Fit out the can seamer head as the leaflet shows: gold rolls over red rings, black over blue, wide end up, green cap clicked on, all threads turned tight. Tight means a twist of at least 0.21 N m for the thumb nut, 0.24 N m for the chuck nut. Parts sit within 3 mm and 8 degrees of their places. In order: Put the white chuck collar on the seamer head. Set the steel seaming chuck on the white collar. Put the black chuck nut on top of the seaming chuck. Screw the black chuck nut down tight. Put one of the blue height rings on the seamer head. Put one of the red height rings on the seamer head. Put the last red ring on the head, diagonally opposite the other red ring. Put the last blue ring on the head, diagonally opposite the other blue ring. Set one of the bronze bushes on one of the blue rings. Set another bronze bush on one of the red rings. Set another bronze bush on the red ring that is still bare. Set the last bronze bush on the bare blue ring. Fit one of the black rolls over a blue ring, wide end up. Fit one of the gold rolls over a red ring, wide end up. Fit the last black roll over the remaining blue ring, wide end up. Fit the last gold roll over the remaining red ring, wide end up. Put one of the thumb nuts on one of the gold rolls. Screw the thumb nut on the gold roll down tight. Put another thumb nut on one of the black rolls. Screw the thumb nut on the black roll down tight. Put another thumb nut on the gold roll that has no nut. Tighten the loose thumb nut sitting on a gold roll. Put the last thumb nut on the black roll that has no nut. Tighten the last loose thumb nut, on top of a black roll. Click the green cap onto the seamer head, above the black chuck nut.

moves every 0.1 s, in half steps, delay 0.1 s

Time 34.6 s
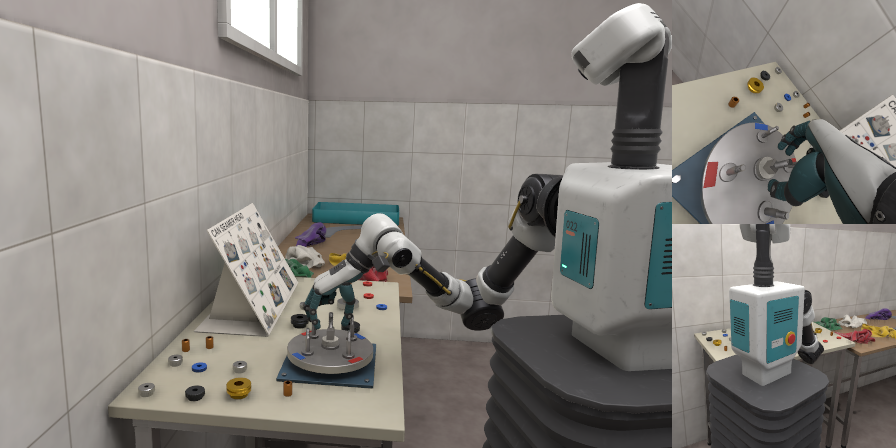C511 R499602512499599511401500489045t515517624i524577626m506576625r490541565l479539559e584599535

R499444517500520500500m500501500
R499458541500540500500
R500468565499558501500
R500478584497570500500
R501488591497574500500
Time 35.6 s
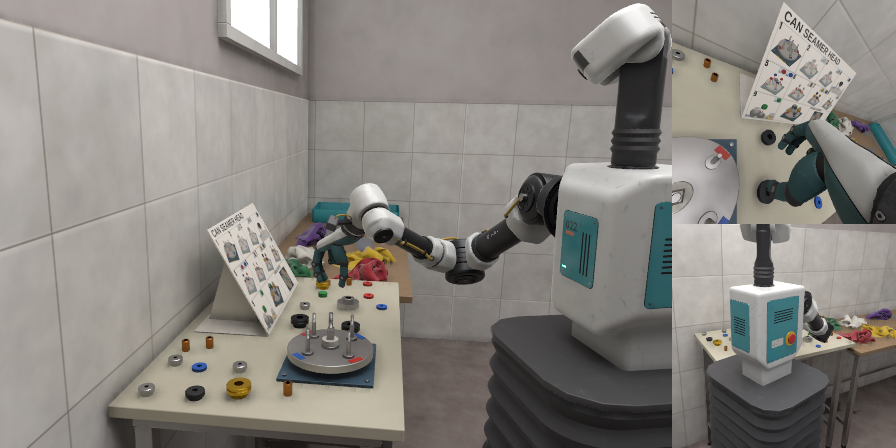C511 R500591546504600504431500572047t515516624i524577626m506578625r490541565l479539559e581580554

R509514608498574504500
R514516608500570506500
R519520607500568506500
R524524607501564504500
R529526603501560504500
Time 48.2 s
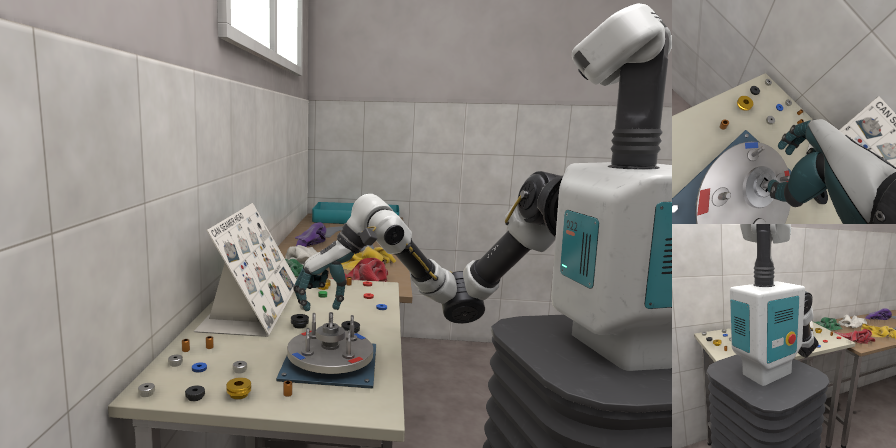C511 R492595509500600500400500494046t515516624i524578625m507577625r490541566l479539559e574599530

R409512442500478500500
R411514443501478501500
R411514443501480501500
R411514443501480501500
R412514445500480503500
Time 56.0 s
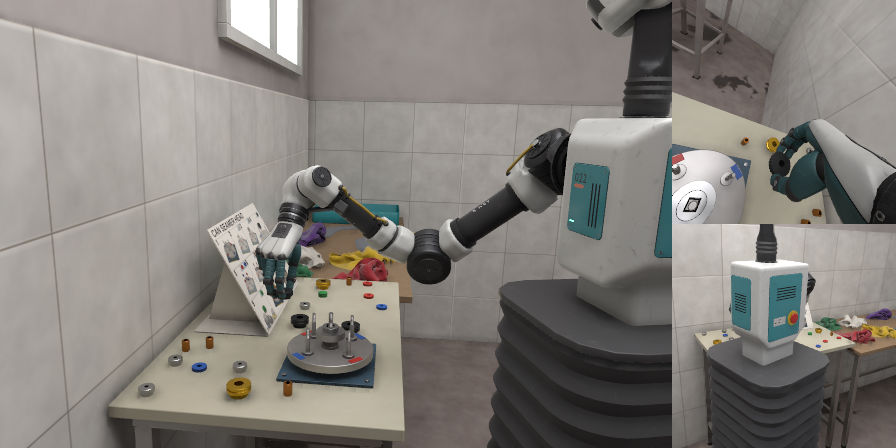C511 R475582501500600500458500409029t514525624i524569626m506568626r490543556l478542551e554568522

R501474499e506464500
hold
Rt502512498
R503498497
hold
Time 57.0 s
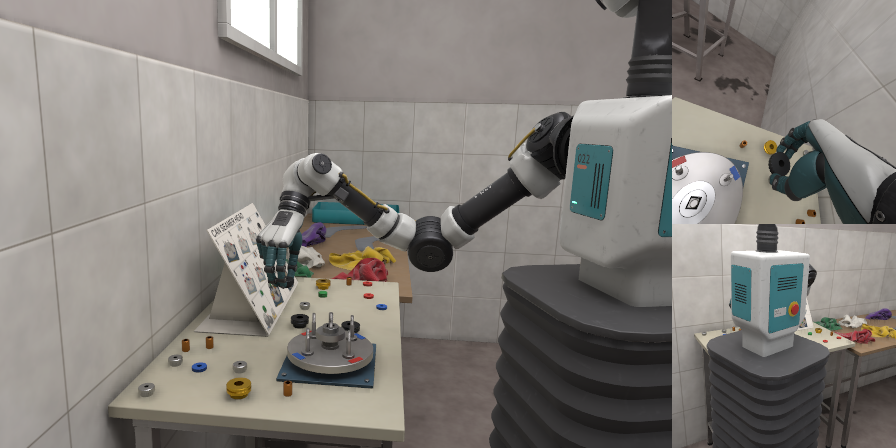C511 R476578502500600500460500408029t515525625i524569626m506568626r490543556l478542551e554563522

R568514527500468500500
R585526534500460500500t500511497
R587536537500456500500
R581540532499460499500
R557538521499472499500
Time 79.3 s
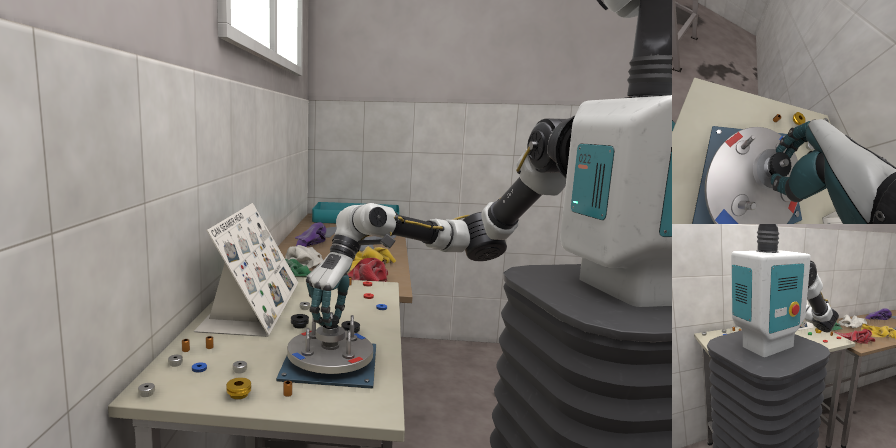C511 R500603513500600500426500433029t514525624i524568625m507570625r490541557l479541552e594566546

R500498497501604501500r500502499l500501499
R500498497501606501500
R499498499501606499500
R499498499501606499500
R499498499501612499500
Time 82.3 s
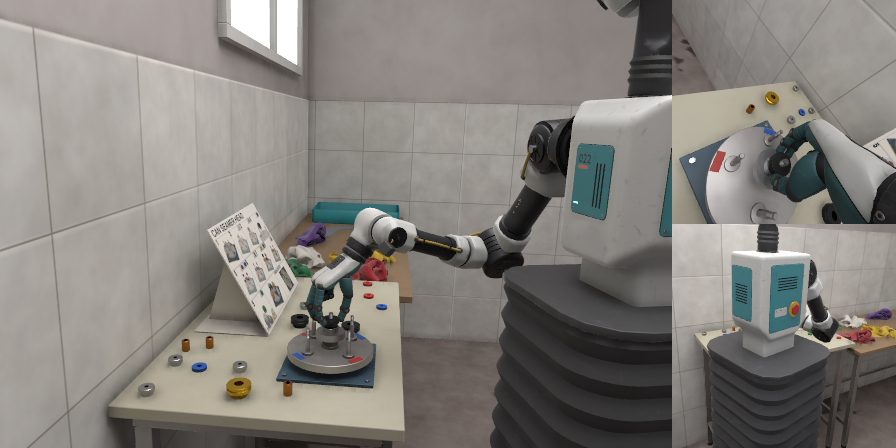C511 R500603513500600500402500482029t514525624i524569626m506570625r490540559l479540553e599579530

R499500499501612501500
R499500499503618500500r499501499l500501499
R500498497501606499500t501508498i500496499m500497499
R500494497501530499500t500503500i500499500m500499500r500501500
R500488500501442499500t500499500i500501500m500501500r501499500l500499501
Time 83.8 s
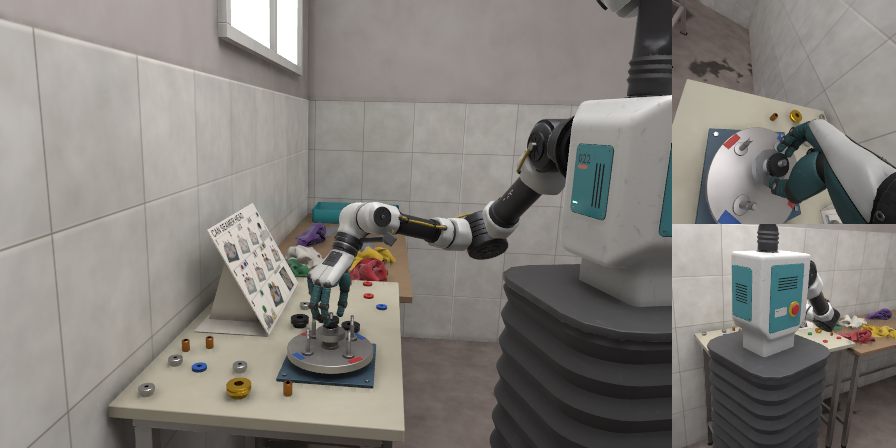C511 R500602513500600501441501419035t515522625i524572626m506572625r490540565l479539559e589563548

R499506499497388500500t500504500i500498500m500501500
R500504497497406500500t500503499i499497499m500498499
R500500497500448500500t500507498i499495498m500495499r500500498l500501498
Rt500511497i499493498m500493498r500500497l501500497
Rl501501497
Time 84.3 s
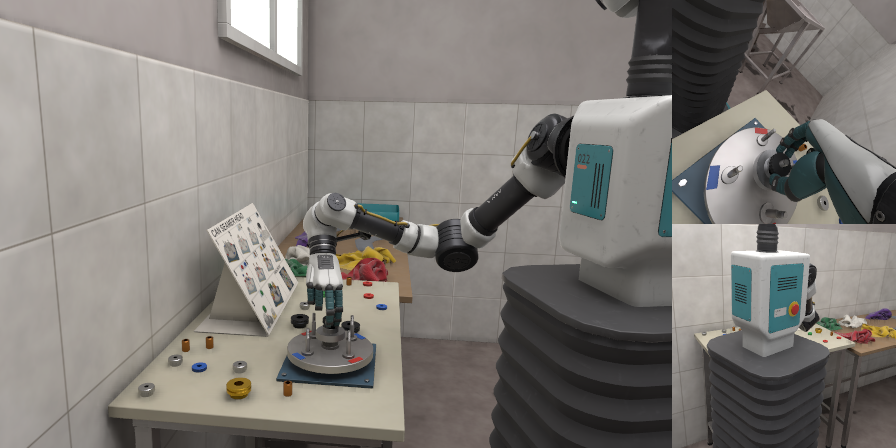C511 R500604513500600499514499401030t516524624i524569626m506570625r490540565l478539559e571567535

Rr500500497l501501497
R500498497r500500497
Rt499511498l500500498
R500498497500526500500r500500497l500500498
R501500499500572500500
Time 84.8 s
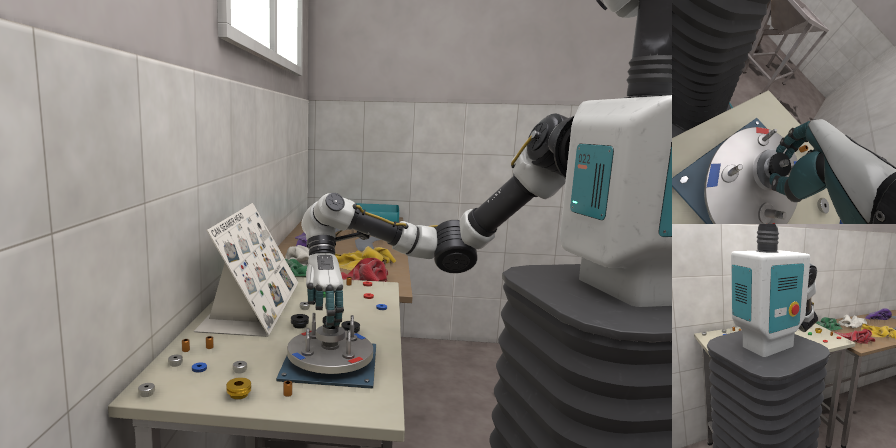C511 R500604513500600500513500401029t516525624i524568625m506569625r490540560l479540554e570567534

R501500499500602500500t499512497r500501497l500501498
R501498499500608500500
R500500497500604500500
R499500496501602501500t501510498r500501499l500501499
R499500496501602501500
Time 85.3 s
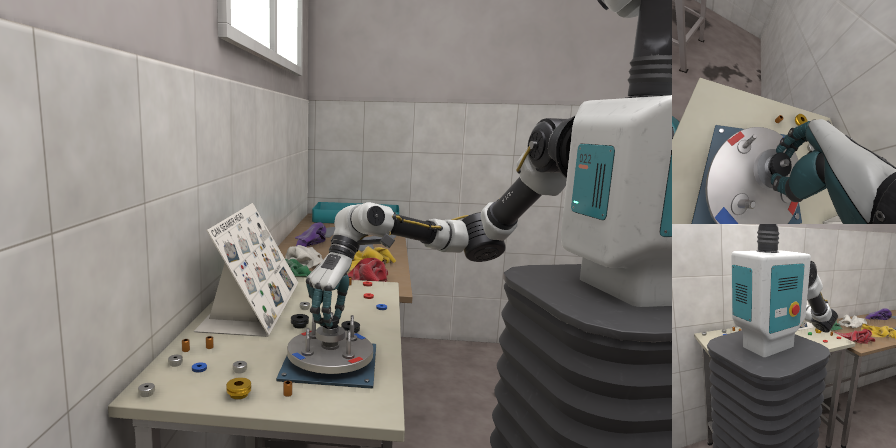C511 R500604513501600500435501424029t514525624i524568625m506570625r490541557l478541552e589564547

R499500499501604501500
R499500499501606501500r499501499
R499500499501608501500
R499500499500610500500
R499500501501612499500
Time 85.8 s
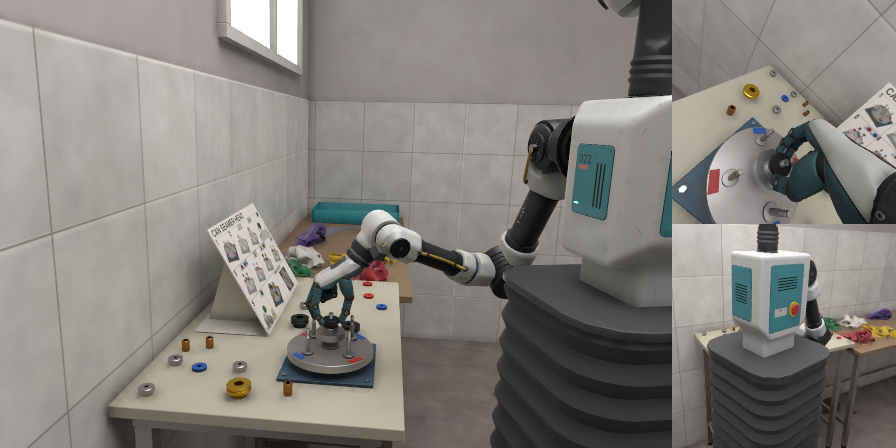C511 R500604512499600499400500505029t514525624i524568625m506570625r490542556l478542551e599580528

R499500501503616497500
R501498499503594497500t501508498i499497499m500497499
R501494499503510500500t500502500i500499500m500499500
R501488501503430500500t500499500i500502500m500502500
R504486502501394501500t500497500i500504500m500504500
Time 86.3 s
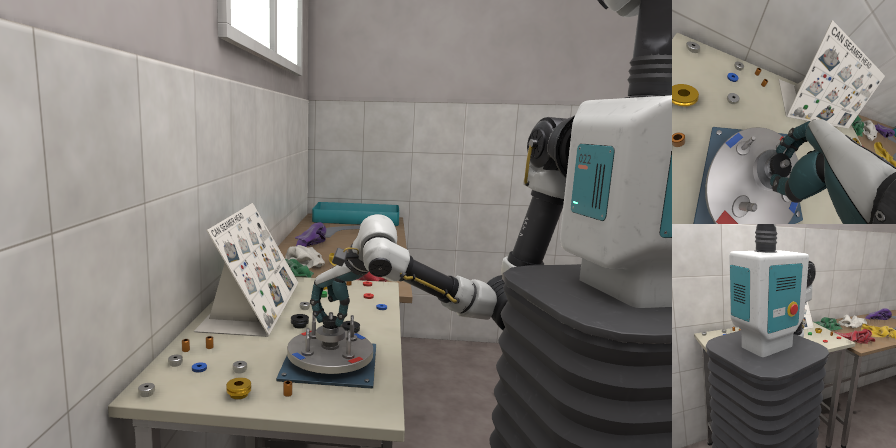C511 R499603512500600499417500555031t515523625i524568625m506570625r490542556l478542551e592588499

R503486500500390500500t498495499i500507500m500507500r500500501l500500501
R502490496500392500500m500504500r500500503l501498503
R502494493500392500500t500497500r500499503l500499503
R502496493497394500500r500498507l501498505
R500496494497396500500r500499505
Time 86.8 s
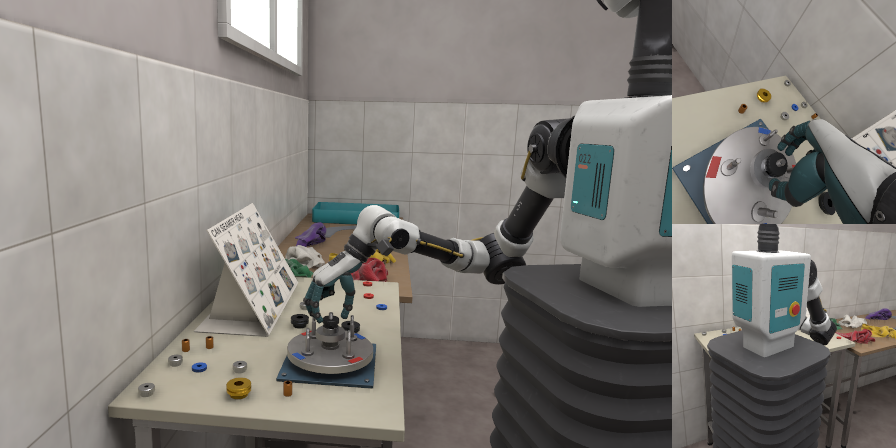C511 R500602513500600501406501465042t514518624i524575625m506576625r490541559l478541554e598574537

R500496497497400500500t501506500i500495500m500492500r500499506l501499505
R499498499497402500500m500490500
R499500499497400500500i500495500m500496500
R500504497497394500500t500504500i500495500m500502500
R500508497499388499500t500504500i500499500
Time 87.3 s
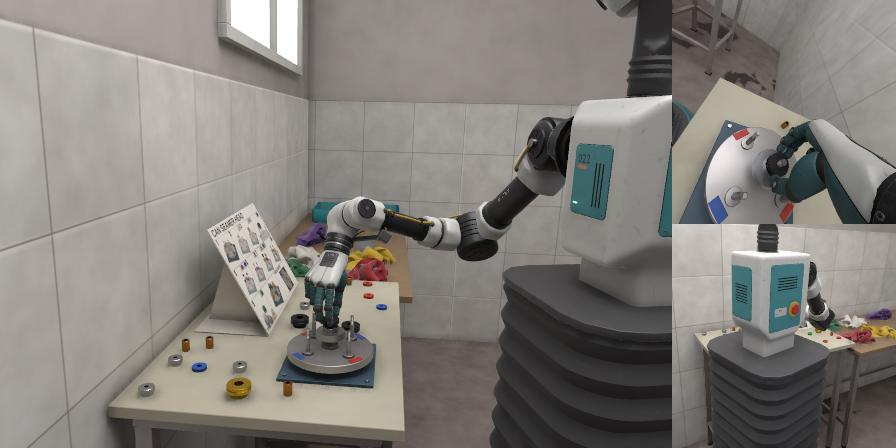C511 R500603513500600500476500403032t515524624i524570626m506571625r490540566l479539560e580565543

R500504497500448500500
R502500496500538500500t500502499i499497499m500497499
R504498499500596500500t499507498i499495499m500494499r500501498l500500498
R506496497500606500500t501510498i499493499m500493499r500500497
R502496496500604500500t502510498m500495499l501500497
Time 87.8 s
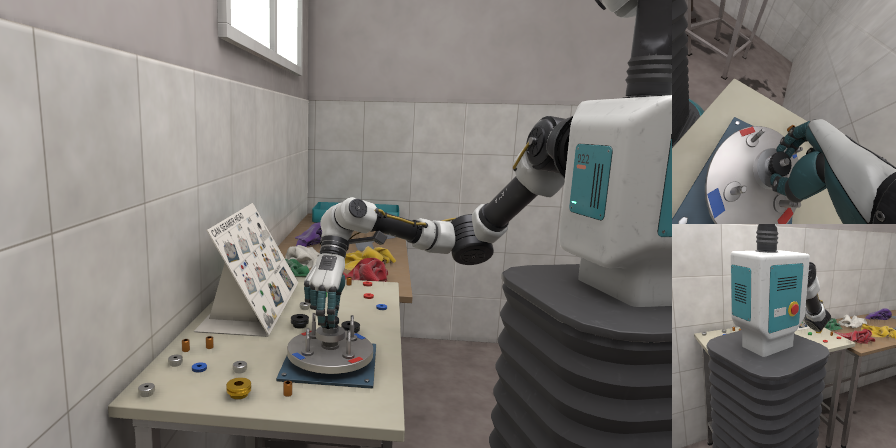C511 R500604513501600500462501408030t514525624i524570625m506571625r490540565l479539559e582565544

R499498496501602501500i499493498r500500497
R499498496500602503500t503509498m500494498r500500497l501501497
R499498496500602503500r500500497
R499496496501606501500i499494499r500500497l500500498
R500496497501608501500m499496499r500501497l500500498
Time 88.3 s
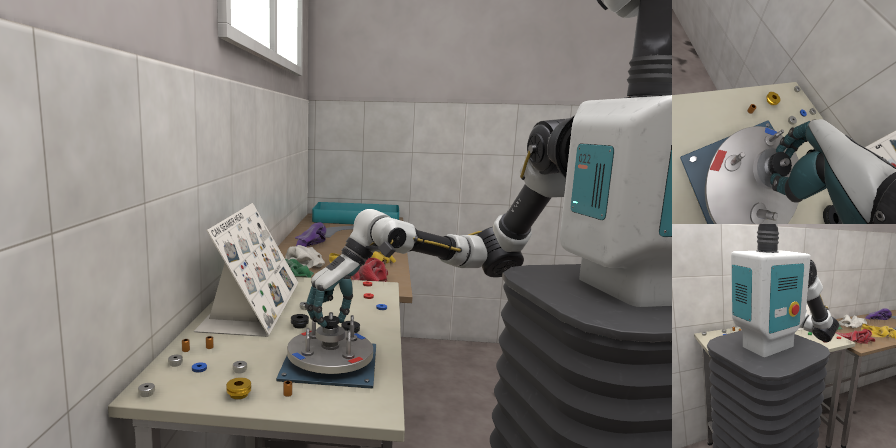C511 R500604513500600499404500471029t515525624i524569625m507570625r490540561l479540555e598571541

R499496499501610501500
R499498499503614500500r500501497l500501498
R499498499501618499500
R499494496501580499500t501506499i499497499m500498499r500500499
R499488499503492500500t500501500i500499500m501500500r500500501l500499501
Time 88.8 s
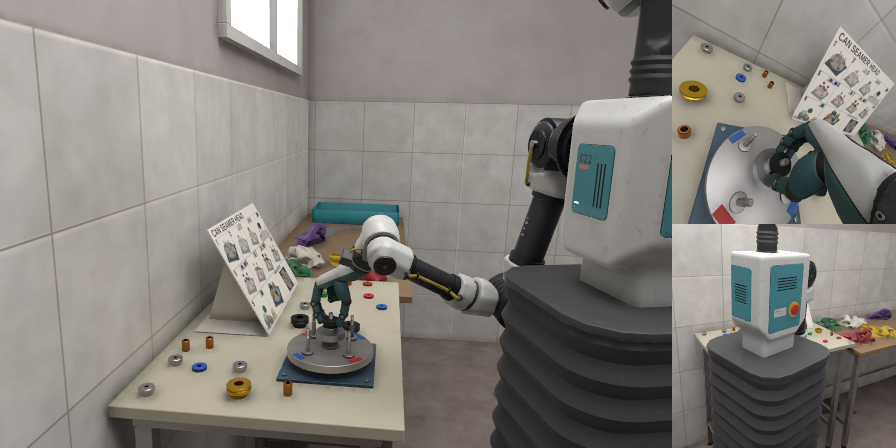C511 R500604512500600499421501561029t516525624i524569625m505569625r490541557l478541552e594588502

R500486500503420500500t501498500i500502500m500502500
R501484501501394501500t501496500i500505500m500504500r500500501
R503486500500392503500t499496500i500506500m500505500
R502490496499392501500m500503500
R502494493499392499500r500500502l501500502
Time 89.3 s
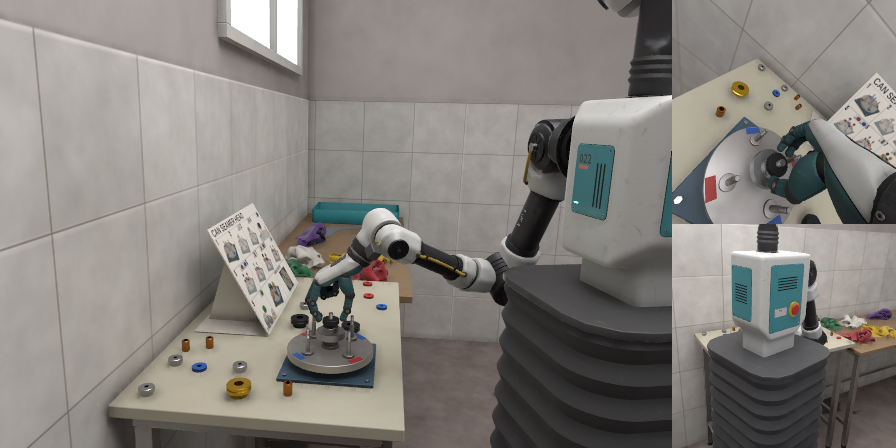C511 R500602513500600501400500498039t516520624i524574625m506574625r490541558l478540553e598582523

R500494494497396500500m500501500r500498503l501499503
R499494496497398500500t499499500r500499506l501499505
R499496499497400500500t499506500i499495500m501495500r500500506l500500505
R499498499497400500500t499506500m501490500
R499502499497400503500i500495500m500495500
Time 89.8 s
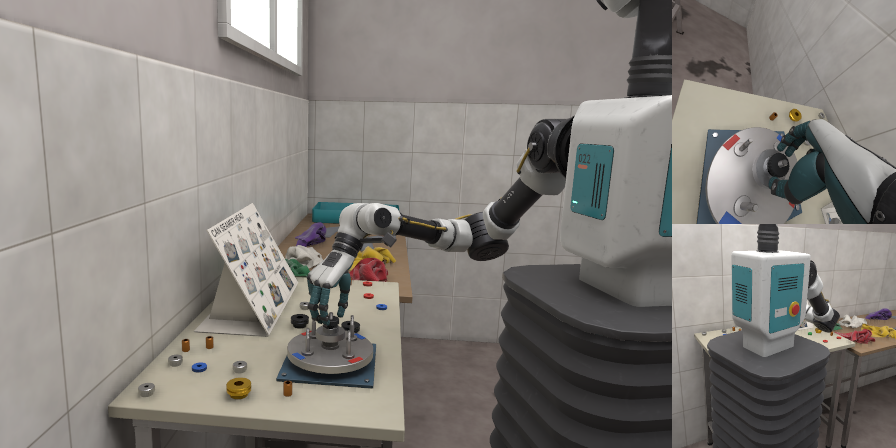C511 R500602513501600501439501420036t515522625i524572625m506573625r490540565l479539559e591564548

R497504497499394501500t500505500i500495500m500501500
R499506499499392499500t500501500i500499500m500499500
R500504497499422499500t500505499i499498499m500495499r500500499l500500499
Rt500509497i499496498m500493498r500500497l500500497
R501498499500492500500t500513497i500495499m500494498l501500497
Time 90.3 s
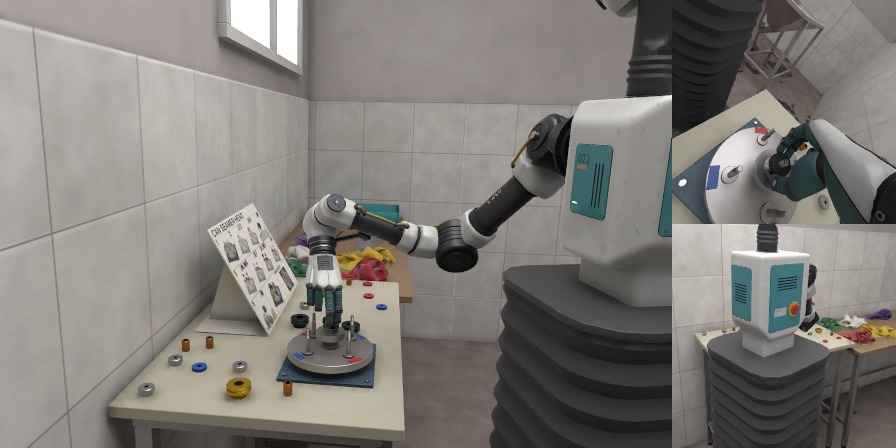C511 R500604513500600500514499401030t516524625i523569625m506569625r490540566l478539559e571567535

R501496499t499512497r500500497
Rt499508498i500498500m500496499r500500497l501501498
R500496497503522500500l500500498
R500498497503568500500r500500497l500500498
R501498499501600501500r500500497l500500498
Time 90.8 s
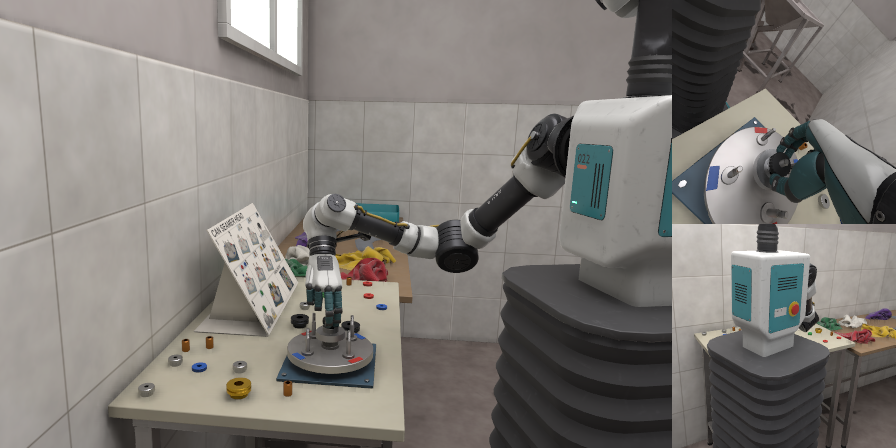C511 R499604513501600500504500400030t516524624i524569625m507569625r490540561l479540555e571567535

R504496499499608501500
R503496497499604501500t500510498i499496499r500501498l500501498
R500498497500602500500t501510498m500494498l500501498
R499498496500602500500t502511498i499495499m500493498r500501498
R499498496501602501500l500501499
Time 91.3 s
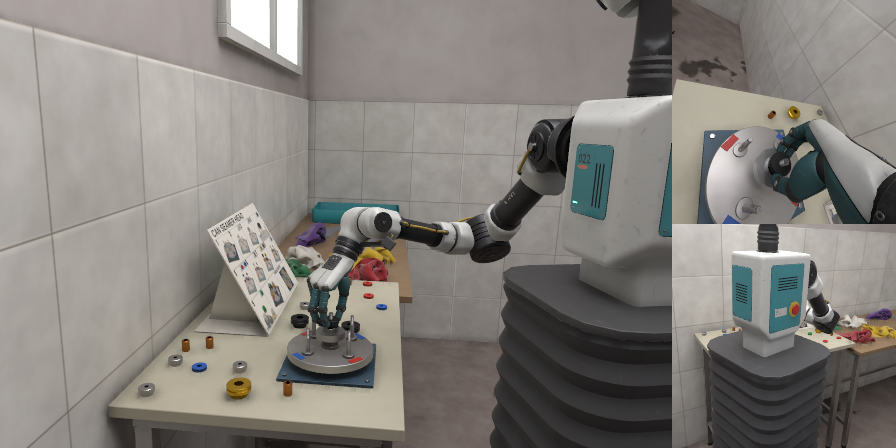C511 R500604513501600500424500436029t514525624i524569625m507570625r490541558l479541552e592565547

R499498496501604501500r499501499l500501499
R500498497501606501500t503511498m499494498
R499498499503608500500
R499498499501612499500r500502499
R497498497501616499500
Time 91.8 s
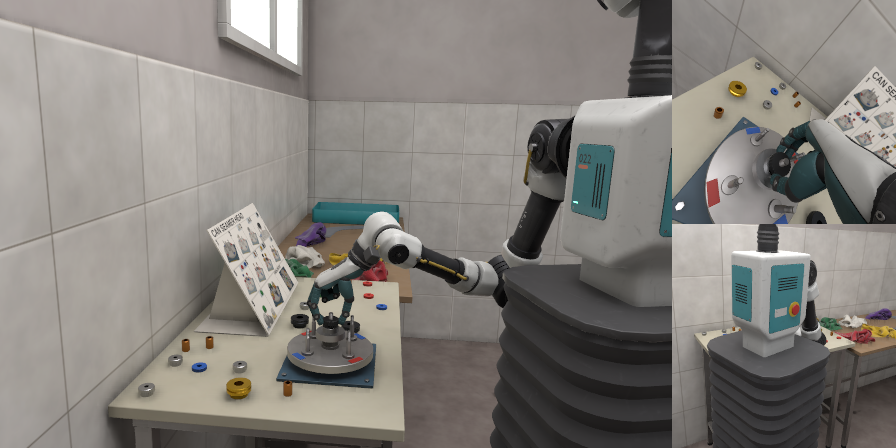C511 R500604513499600499402499522029t515525624i524569625m506569625r490542556l478542551e599583521

R499496496503598497500t501508498i500497499m500496499r500501500
R500492497503518497500t500503500i500499500m500499500r500499500
R499488499501436499500t501499500i500502500m500501500
R501486501501394499500t501497500i500504500m500503500r500499500
R503486500501390501500t499496500i500506500m500506500r500499501l500500501
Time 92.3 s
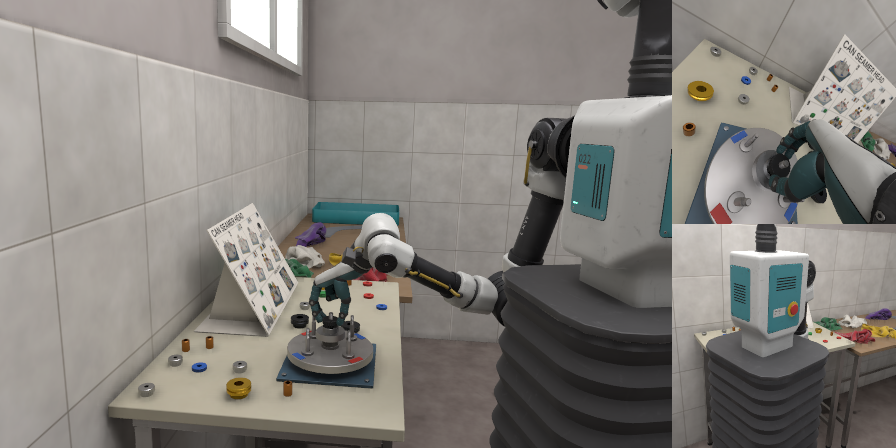C511 R499603513500600499408500540033t516522625i524569625m506569625r490542556l478542551e594588504

R503490497500392500500t499496499r500499502l500499501
R503494494499394499500t499497500r500499506l501498505
R500496494499394499500t500499500i500501500r500499505l500499503
R500498497499396499500l501499505
R499498499497398500500t500506500i500495500m501495500r500500505l501499505
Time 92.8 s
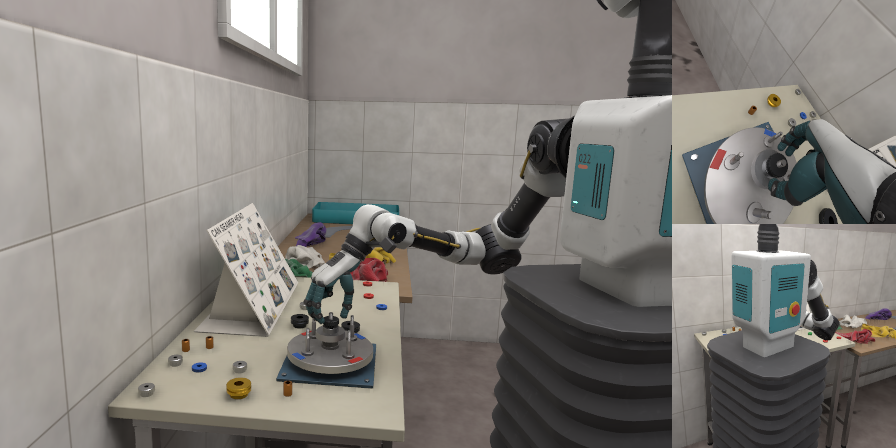C511 R500602513500600501413501450042t515518624i524575625m506575625r490540562l478540555e597570542

R499500499497400500500i500490500l501499504
R499502499497400500500t500505500i500495500m500495500
R500504497499396501500t500505500m500494500
R501506499500388500500t500500499i500498500m500499500
R500506497499438499500t500504499i499495499m500498499r500500499
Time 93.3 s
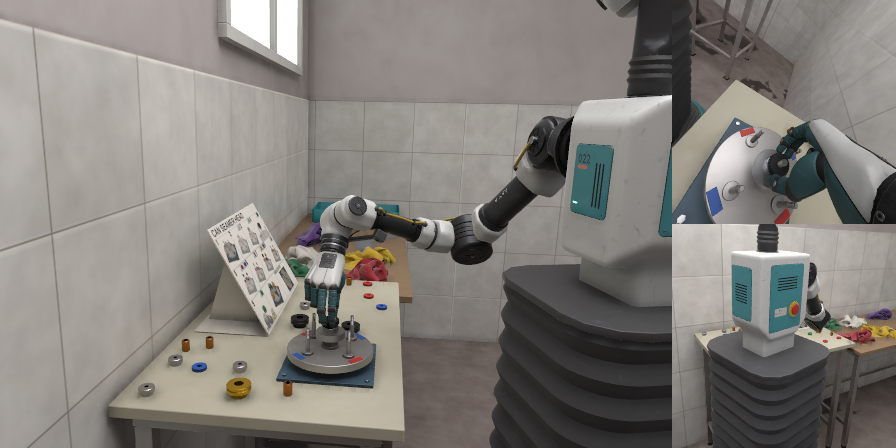C511 R499603513499600501494500400031t515524625i524570626m506570626r490540566l479539559e576566539

R500502497499528499500t500508498i499493499m500496498r500500497l500500497
R504500502501590499500t500512498m500495498
R506498500500606500500r500500497l501500497
R503498497500606500500t502510498i499493498r500500497l501501498
R502498496500604500500t503509498m500494498l501501498
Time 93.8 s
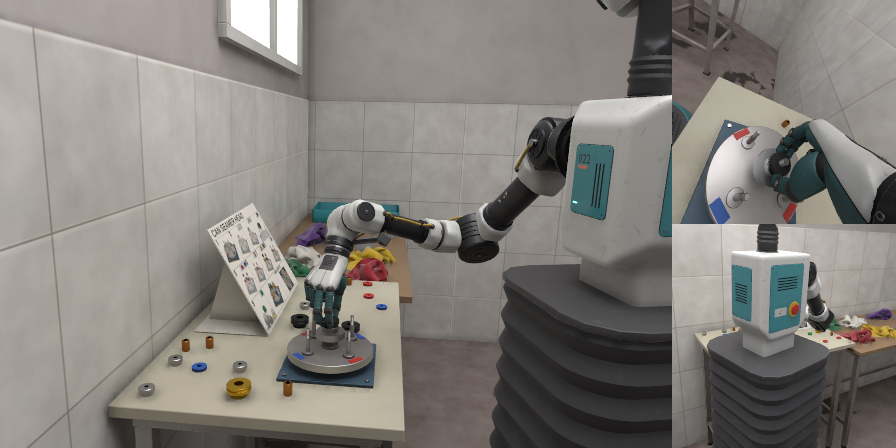C511 R500604513501600500448501414029t513525624i524569626m506569625r490540562l479539556e585565545

R500498494501602501500t504509498r500500497l500500498
R500498494500604503500l500500498
R502498496500606503500r500501497l500500498
R500498497501608501500
R499498496501610501500r500501498l500501498
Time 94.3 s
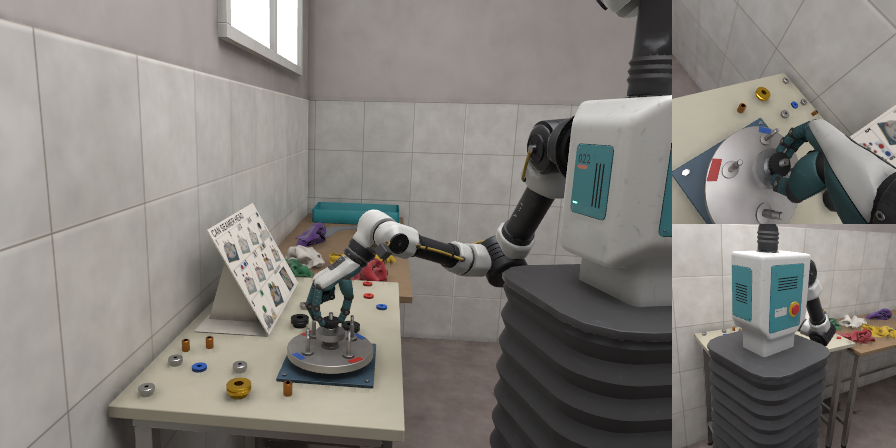C511 R500604513500600499401500487029t514525624i524568625m506568625r490541558l479540553e598575535

R499498496501614499500
R499498496501618499500t503511498m500496499r499501498
R499496496503586500500t502506499i499496499m500497499r500501499
R499490496501502501500t500501500i500499500m500499500r500500501l500500501
R500486500501426501500t501498500i500502500m500501500
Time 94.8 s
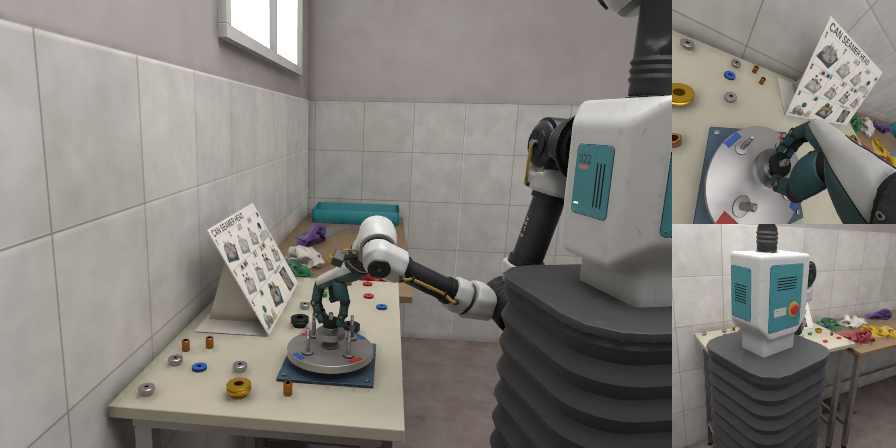C511 R499604513500600500420501560030t514524624i524568625m506569625r490542557l479541552e592588499

R501484501501392501500t501496500i500504500m500503500
R501484499500392500500t500496500i500505500m500505500
R502490496499394501500i500504500m500504500
R500494494497394500500i500503500m500503500r500500502l500500502
R500496494497396500500
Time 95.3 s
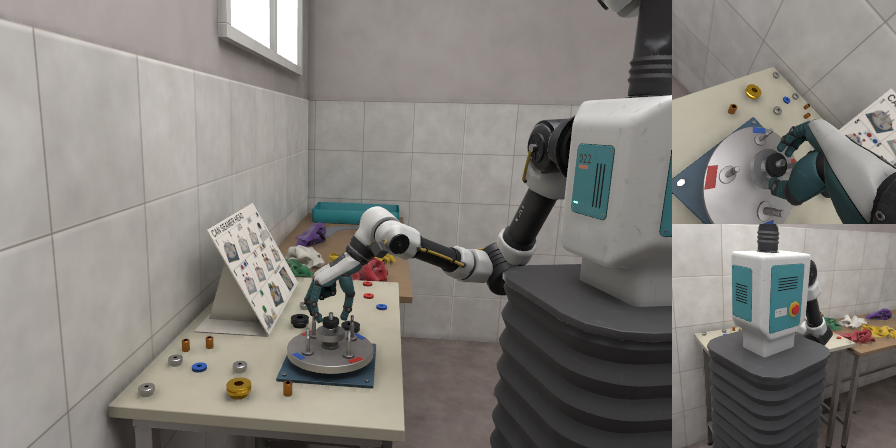C511 R500602513500600501402501481039t515519624i524573625m506574625r490542558l478541552e598578530

R499494496497398500500m500501500r500499506l501497504
R500496497497400500500t500506500i500495500m500495500r500499507l501498506
R499498499497400500500i500495500m500495500
R497500497496398501500
R497504497497392500500t500504500i499495500m500501500
